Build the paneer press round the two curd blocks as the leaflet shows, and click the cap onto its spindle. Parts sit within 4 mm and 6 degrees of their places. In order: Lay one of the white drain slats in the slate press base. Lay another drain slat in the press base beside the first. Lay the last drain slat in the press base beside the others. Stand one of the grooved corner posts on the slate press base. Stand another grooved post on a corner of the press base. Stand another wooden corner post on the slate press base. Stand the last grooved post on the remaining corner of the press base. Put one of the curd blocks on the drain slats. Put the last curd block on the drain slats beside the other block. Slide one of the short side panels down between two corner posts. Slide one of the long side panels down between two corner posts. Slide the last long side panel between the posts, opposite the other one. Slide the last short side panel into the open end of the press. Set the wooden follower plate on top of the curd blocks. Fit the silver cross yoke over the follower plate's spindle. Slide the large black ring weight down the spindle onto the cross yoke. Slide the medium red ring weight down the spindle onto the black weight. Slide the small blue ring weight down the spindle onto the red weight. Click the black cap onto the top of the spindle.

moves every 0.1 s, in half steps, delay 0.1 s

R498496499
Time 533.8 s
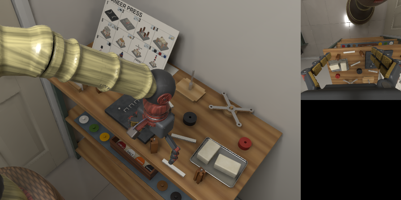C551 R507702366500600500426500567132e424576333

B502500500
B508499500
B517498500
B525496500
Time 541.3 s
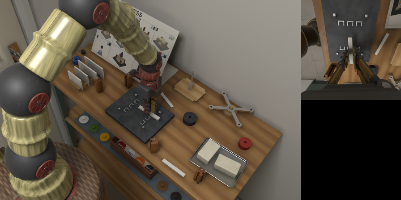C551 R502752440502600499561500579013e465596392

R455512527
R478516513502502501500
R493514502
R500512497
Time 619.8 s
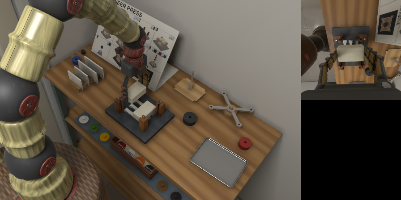C551 R490735450501600500565500576088e452589388

R500508497
R498522499500502500500
R498540499
R500548500
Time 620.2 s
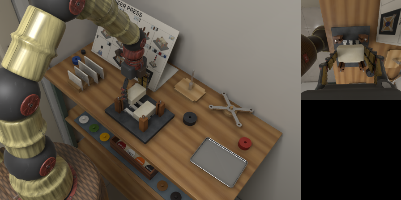C551 R489739450500600499566500575088e452590390

R501556496
R501556496
R501550496
R500538497
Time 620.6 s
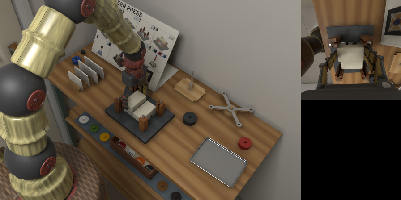C551 R489751450500600499566501575088e456596396

R498526496
R500512497
R500502497
hold
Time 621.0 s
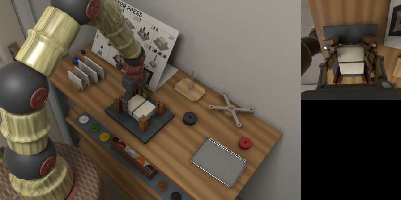C551 R489756450500600500566500575088e458600399

R500500497
hold
R500496497
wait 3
R500498497500500500512
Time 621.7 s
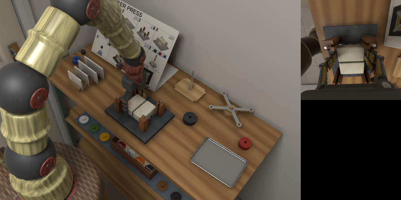C551 R489756450500600500566500575088e458600399

hold
hold
hold
hold
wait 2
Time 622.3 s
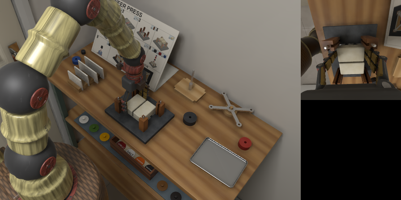C551 R489756450500600499566500575100e458600399

hold
R500480497
R500462497500500500460
R498434499500500500460
R496416499500500500460
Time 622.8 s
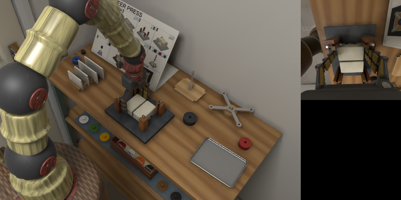C551 R489753450500600499566500575101e457598398

R486402505
R475398511499500502460
R454410518499500502460
R436426530499500502460
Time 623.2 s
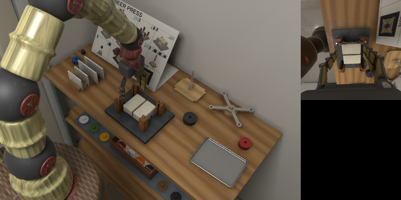C551 R487735451501600500566500575085e450589389

R418454537499500502460
R408474544500498500460
R402496545500498500466
R401506547
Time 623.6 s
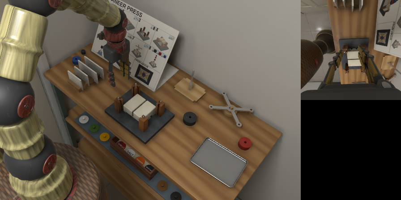C551 R471725459501600499566500575049e442585386

R402514545500500503500
R404520543
R404524543
R404528543
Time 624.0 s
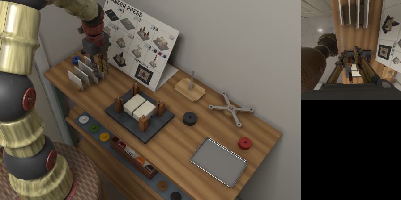C551 R449728470501600499565500576024e433588395

R405530545
R406530543
R414530539
R428530531
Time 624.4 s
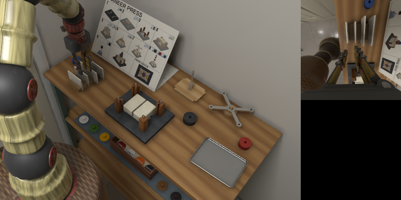C551 R433733479501600499565500576024e428592402

R450528521
R470522510
R488512503
R496504499
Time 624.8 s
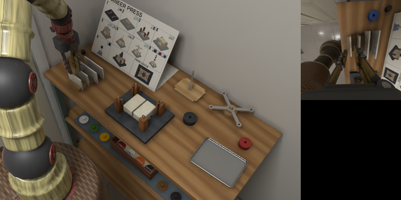C551 R421739484501600499565500576024e423596408

hold
hold
R500516500
R499536502
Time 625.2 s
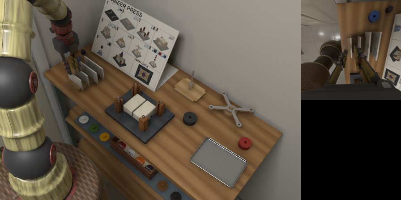C551 R421740484501600500565500576024e423597409

R500548500
R500542500502500501476
R500530497
R501518496
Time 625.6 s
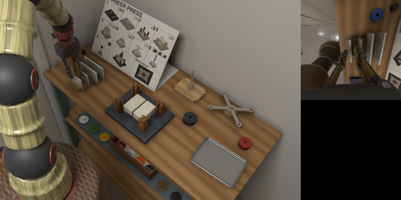C551 R421750485500600499565500576024e423602414

hold
hold
R500496497
hold
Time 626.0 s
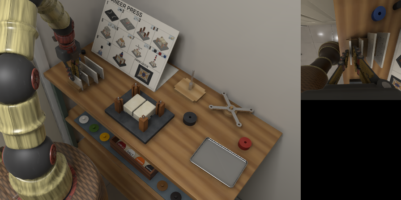C551 R421752485500600500565500576006e423603415

hold
hold
R500484497
R501468496
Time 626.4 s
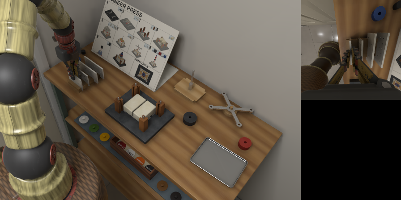C551 R421752485500600500565500576005e423603415

R506454492
R517452487500498500500
R540450480500484500500
R564452470500464500500
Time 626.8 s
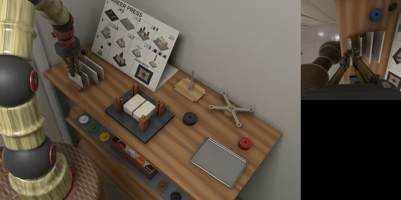C551 R423744483500600500564500577005e425597409

R581454460500444500500
R587454459500432500500
R584458460498426499500
R580464462500426497500
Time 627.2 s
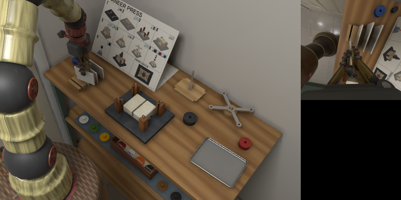C551 R437736477499600501535500594005e430592401

R577468462500426497500
R577468462500424497500
R579470464498424499500
R583470462498424499500
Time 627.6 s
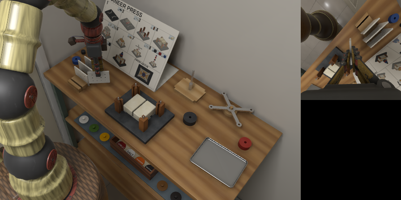C551 R453729470500600501483499599005e436588394

R588472458498426499500
R592472456500428497500
R588480458500446497500
R573488464500464497500
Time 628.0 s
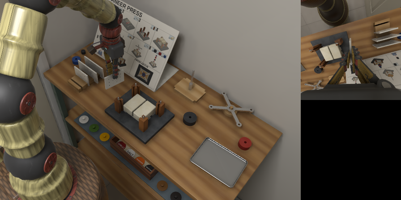C551 R471724462499600500436500577005e442585387

R547502477
R523512489500494497500
R506512495
R500502497500500500500
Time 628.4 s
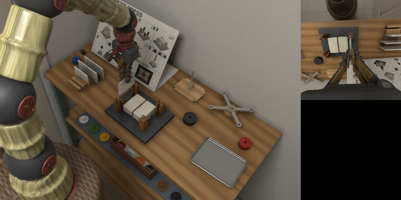C551 R482725457500600500424501565005e446586386

hold
hold
hold
hold
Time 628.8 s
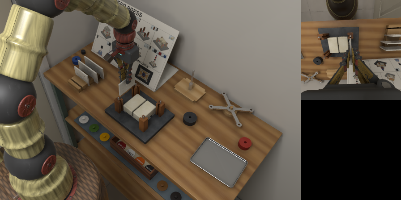C551 R482725457500600500424500565005e446586386

R500500497
R500504497
R500508497
R500508497
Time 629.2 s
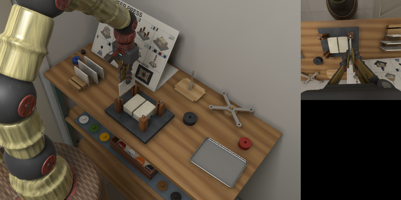C551 R482726457500600500424500565005e446586387

R500508497
R500508497
R501508496
R501508496
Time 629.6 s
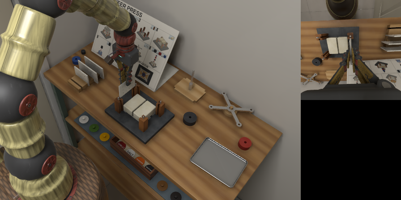C551 R482728457500600500424500565005e447587388

R500508497
R500508497
R500506497
hold
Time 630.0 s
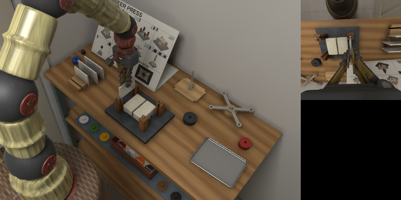C551 R482731457500600500424500565005e447588389

hold
hold
R500510497
R501528498
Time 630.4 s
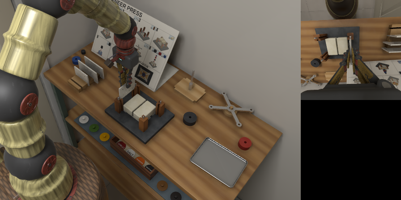C551 R481731457500600500424500565005e448588389

R501548498
R501556498
R499554494
R499546494
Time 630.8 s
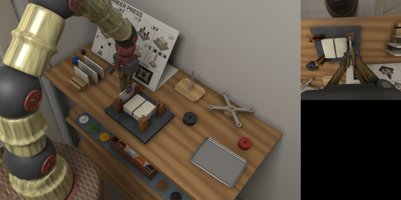C551 R482742457500600499424500565005e450592395

R499532494
R500520497
hold
hold
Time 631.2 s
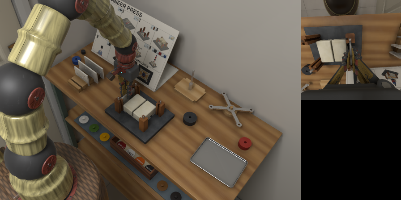C551 R482748457500600500424500565005e452596398

R500500497500500500510
hold
hold
hold
hold
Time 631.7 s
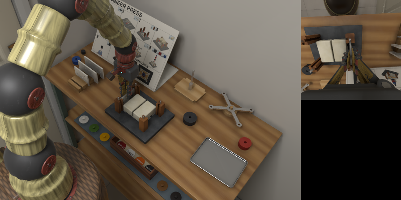C551 R481749457500600499424501565007e452596399

hold
hold
hold
hold
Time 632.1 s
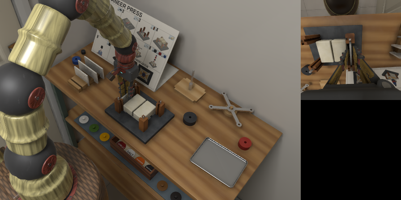C551 R481749457500600499424500565016e452596399

R501480498
R500464500500500500508
R492454507
R481456516500506500500
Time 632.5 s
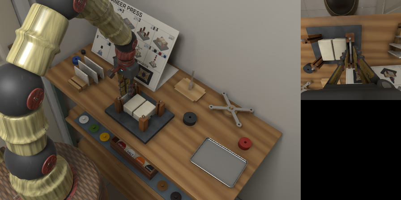C551 R481745457500600500424501565016e451595397

R466460537500524500500
R451466556500544500500
R443472565500558500500
R442480562499564502500
